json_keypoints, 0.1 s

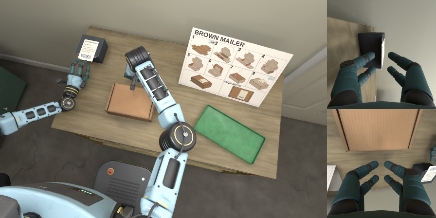R 601 -42 979, 13 18 -98, -5 98 17, 11, tips 19 -14 131, 19 14 131, -19 14 131, -19 -14 131. L 634 251 897, 99 1 -10, 10 0 99, 27, tips 19 21 131, 19 -22 131, -19 -22 131, -19 22 131. Base. Camera 238 -248 1840, 27 6 -96, 22 -97 0
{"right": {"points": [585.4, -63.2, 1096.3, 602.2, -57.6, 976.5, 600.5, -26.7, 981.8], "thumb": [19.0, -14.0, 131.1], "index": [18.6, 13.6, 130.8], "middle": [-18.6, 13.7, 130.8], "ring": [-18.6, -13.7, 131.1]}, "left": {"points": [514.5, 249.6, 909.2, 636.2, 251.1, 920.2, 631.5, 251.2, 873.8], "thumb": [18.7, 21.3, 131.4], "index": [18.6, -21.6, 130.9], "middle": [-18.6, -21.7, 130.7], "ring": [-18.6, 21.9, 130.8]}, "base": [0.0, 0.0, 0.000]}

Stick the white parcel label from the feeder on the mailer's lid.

{"right": {"points": [585.3, -63.1, 1096.3, 602.1, -57.8, 976.5, 600.4, -26.4, 982.0], "thumb": [18.9, -14.3, 131.2], "index": [18.6, 14.0, 130.9], "middle": [-18.6, 14.1, 130.9], "ring": [-18.6, -14.1, 131.2]}, "left": {"points": [532.2, 249.8, 910.4, 653.4, 251.4, 916.4, 649.5, 251.5, 879.3], "thumb": [18.7, 16.4, 130.5], "index": [18.6, -16.6, 130.9], "middle": [-18.6, -18.2, 130.7], "ring": [-18.6, 18.4, 130.8]}, "base": [0.2, 0.0, 0.000]}
